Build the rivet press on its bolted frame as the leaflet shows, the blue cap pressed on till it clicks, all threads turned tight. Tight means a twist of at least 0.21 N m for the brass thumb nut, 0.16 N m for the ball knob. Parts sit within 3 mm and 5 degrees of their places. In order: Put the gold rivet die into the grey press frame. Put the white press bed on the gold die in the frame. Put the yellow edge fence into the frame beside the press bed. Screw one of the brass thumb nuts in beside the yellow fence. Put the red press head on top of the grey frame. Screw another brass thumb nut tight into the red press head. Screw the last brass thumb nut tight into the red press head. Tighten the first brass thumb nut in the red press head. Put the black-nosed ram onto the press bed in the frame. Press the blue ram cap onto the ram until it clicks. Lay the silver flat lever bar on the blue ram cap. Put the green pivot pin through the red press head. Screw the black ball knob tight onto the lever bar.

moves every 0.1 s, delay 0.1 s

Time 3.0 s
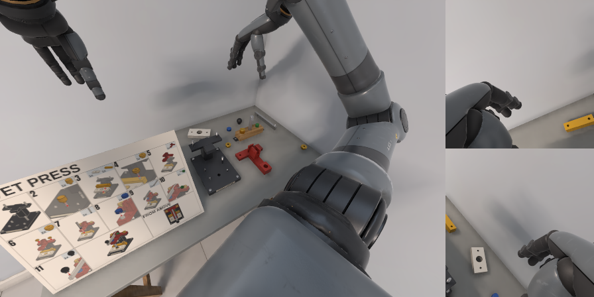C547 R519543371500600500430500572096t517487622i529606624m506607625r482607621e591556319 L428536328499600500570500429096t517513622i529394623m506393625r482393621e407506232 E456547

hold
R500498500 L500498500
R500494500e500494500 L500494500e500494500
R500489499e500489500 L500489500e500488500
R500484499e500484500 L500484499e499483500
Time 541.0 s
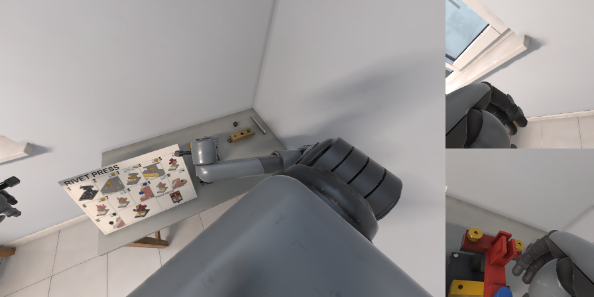C556 R484640337497600502511498599034t517522623i526572625m506572624r487540567e573603309 L336622274490598482585499448034t516479624i526428625m506427625r487460567e381544185 E461555

R500496500 L508485490
L504492494
hold
L500500500
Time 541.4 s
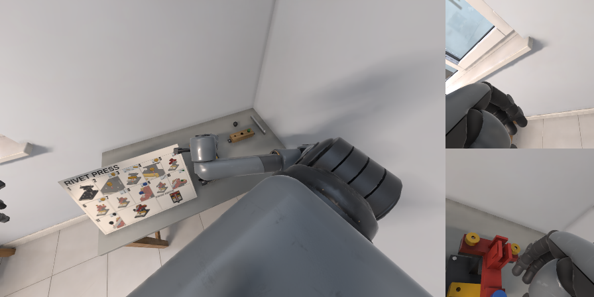C556 R484637336498600502511498599034t517522623i526572625m506572624r487540567e572603309 L340615269490598482585499448034t516479624i526428625m506427625r487460567e383540179 E461555

hold
hold
hold
L500499501
hold
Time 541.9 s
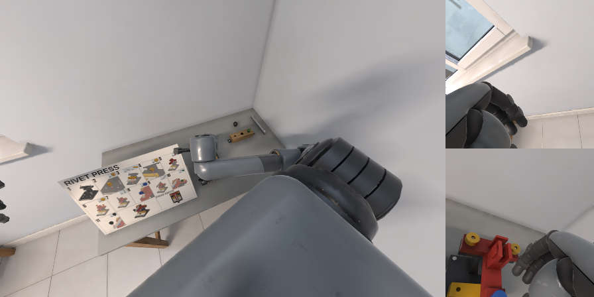C556 R484637336498600502511498599034t517522623i526572625m506572624r487540567e572603309 L340615269490598482585499448034t516479624i526428625m506427625r487460567e383540179 E461555

hold
hold
L500500500 B500500498
B500500492
B500500482
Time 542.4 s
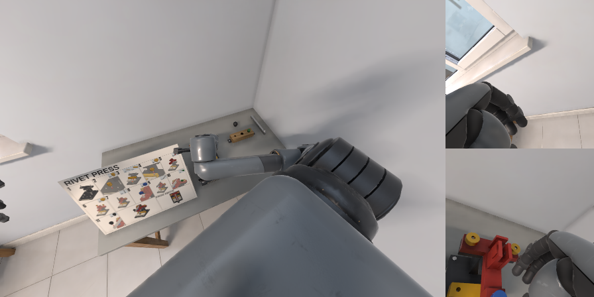C556 R484637336498600502511498599034t517522623i526572625m506572624r487540567e572603309 L340615269490598482585499448034t516479624i526428625m506427625r487460567e383540179 E461555

B500500472
R502501501 L501500502 B500500464
B500500456
L501499501 B500500449
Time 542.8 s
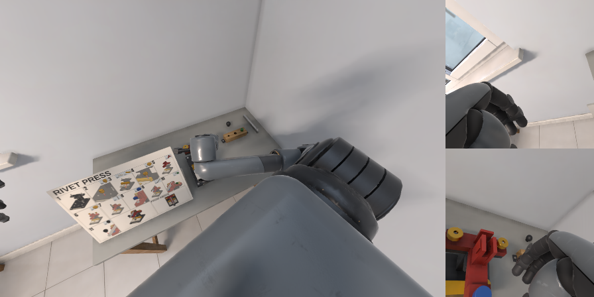C556 R485637337498600502511498599034t517522623i526572625m506572624r487540567e572603309 L340615269490598482585499448034t516479624i526428625m506427625r487460567e384540180 E461555

L501499501 B500500443
B500500437
B500500431
R501500500 B500500427
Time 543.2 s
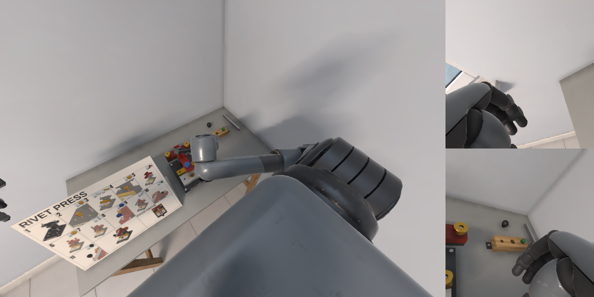C556 R485637337498600502511498599034t517522623i526572625m506572624r487540567e573603309 L340615270490598482585499448034t516479624i526428625m506427625r487460567e383540180 E461555

B500500422
B500500420
B500500417
B500500417
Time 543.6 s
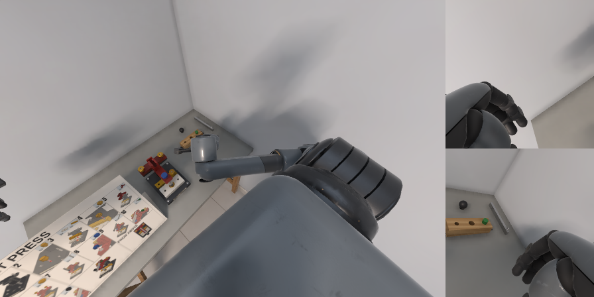C556 R485637336498600502511498599034t517522623i526572625m506572624r487540567e573603309 L340615270490598482585499448034t516479624i526428625m506427625r487460567e383540180 E461555

R501499500500501500500 B500500417
B500500418
R500500500500500500500 B500500420
B500500424
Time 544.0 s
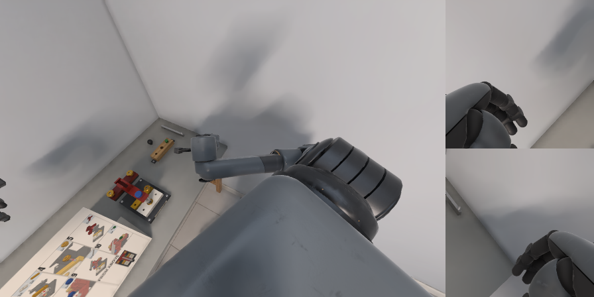C556 R485637337498600502512499599034t517522623i526572625m506572624r487540567e575603307 L340615270490598482585499448034t516479624i526428625m506427625r487460567e382540184 E461555

B500500429
B500500433
B500500439
B500500446
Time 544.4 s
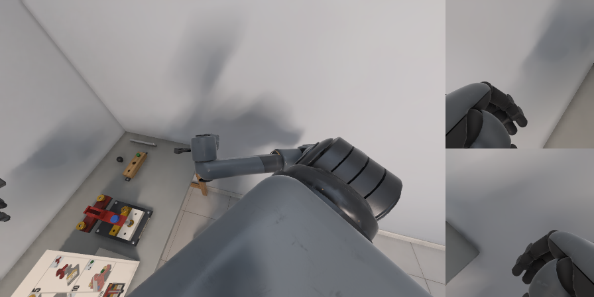C556 R485637337498600502512499599034t517522623i526572625m506572624r487540567e572603309 L340615270490598482585499448034t516479624i526428625m506427625r487460567e383540180 E461555

B500500453
R499500499 B500500461
B500500469
L499500498 B500500478
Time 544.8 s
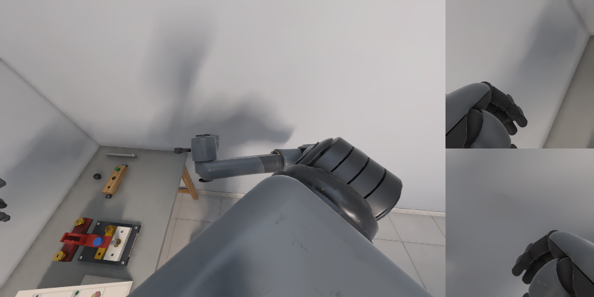C556 R485637336498600502512499599034t517522623i526572625m506572624r487540567e572603309 L340615270490598482585499448034t516479624i526428625m506427625r487460567e383540180 E461555

B500500487
R499499500 L499500498
hold
B498500501
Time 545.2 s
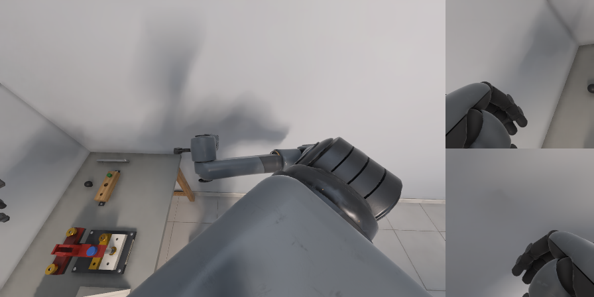C556 R484637336498600502512499599034t517522623i526572625m506572624r487540567e572603309 L340615269490598482585499448034t516479624i526428625m506427625r487460567e383540179 E461555

B498500500
B499500492
B500500477
L501500502 B500500459
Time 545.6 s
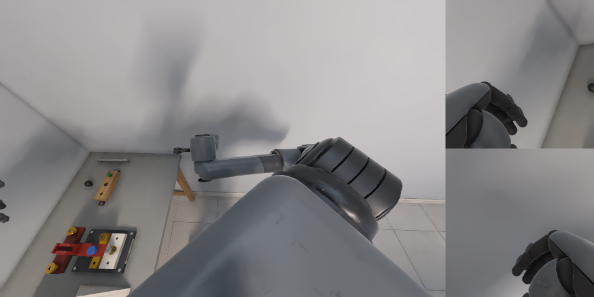C556 R484637337498600502512498599034t517522623i526572625m506572624r487540567e572603309 L340615269490598482585499448034t516479624i526428625m506427625r487460567e383540180 E461555

R501501501 B501500444
R502501501 L502499503 B501500435
L501499502 B500500430
R502500500 L501499501 B499500430
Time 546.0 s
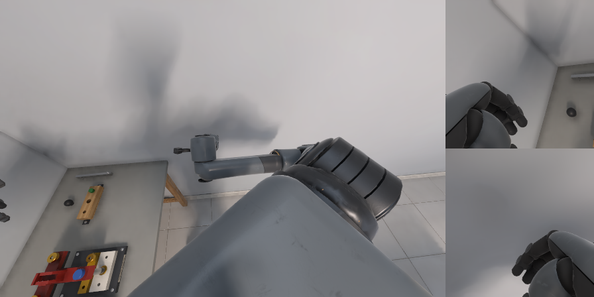C556 R485637336498600502512498599034t517522623i526572625m506572624r487540567e572603309 L340615270491598482585499448034t516479624i526428625m506427625r487460567e384540180 E461555

R501499499 B500500433
B500500440
B500500451
L499501499 B500500465
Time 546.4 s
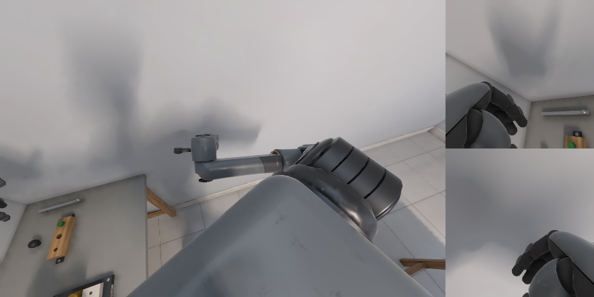C556 R485637337498600502512498599034t517522623i526572625m506572624r487540567e572603309 L340615270490598482585499448034t516479624i526428625m506427625r487460567e383540180 E461555

B500500482
R499500499 L499500497
R498499498 L499500497
hold
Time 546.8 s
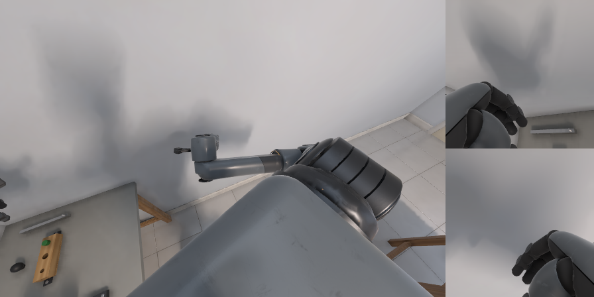C556 R484637336498600502512499599034t517522623i526572625m506572624r487540567e572603308 L340615269490598482585499448034t516479624i526428625m506427625r487460567e383540179 E461555

hold
hold
hold
hold
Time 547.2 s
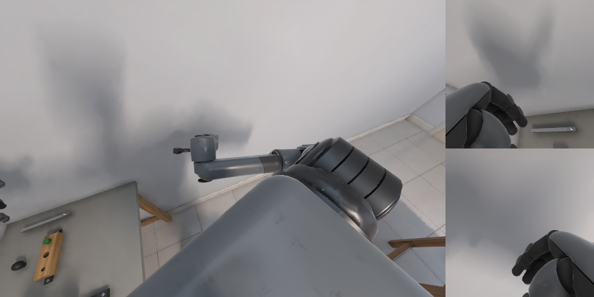C556 R484637336498600502512498599034t517522623i526572625m506572624r487540567e572603309 L340615269490598482585499448034t516479624i526428625m506427625r487460567e383540180 E461555

R500500500
hold
hold
R500501500 L500501500
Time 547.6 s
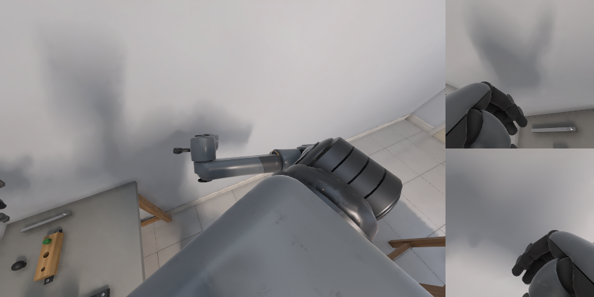C556 R484637337498600502512498599034t517522623i526572625m506572624r487540567e572603309 L340615269490598482585499448034t516479624i526428625m506427625r487460567e383540180 E461555

R500505500e500505500 L500505500e500505500
R500510500e500511500 L500510500e500511500
R500515500e500516500 L500515500e500516500
R500519500e500519500 L500520500e500519500
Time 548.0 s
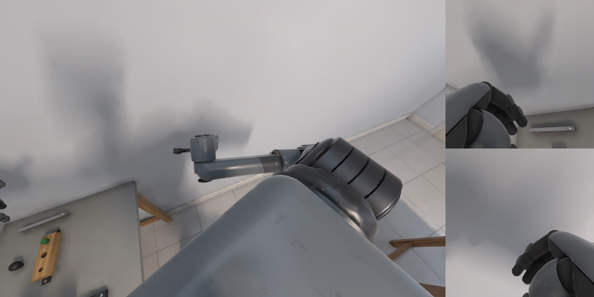C556 R484638337498600502512498599034t517522623i526572625m506572624r487540567e572603309 L340615269490598482585499448034t516479624i526428625m506427625r487460567e383539180 E461555

R500524500e501521499 L500524500e500522501
R500525500e501521499 L500525500e500523501
R500522500e500520499 L501522500e500521500
R500520500e500520500 L501520500e500520500
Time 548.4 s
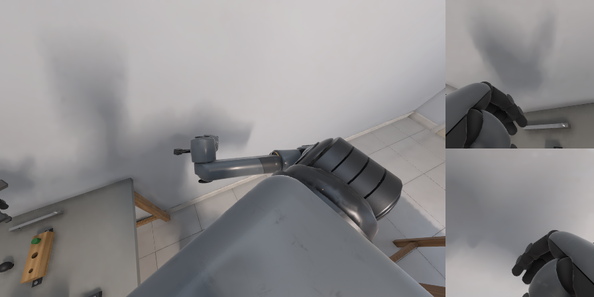C556 R484639336498600502512498599034t517522623i526572625m506572624r487540567e572603308 L340617269490598482585499448034t516479624i526428625m506427625r487460567e383540180 E461555

R500520500e500520500 L500519500e500520500
R500519500e500520500 L500519500e500519500
R500520500e500520500 L500520500e500519500
R500519500e500520500 L500519500e500520500
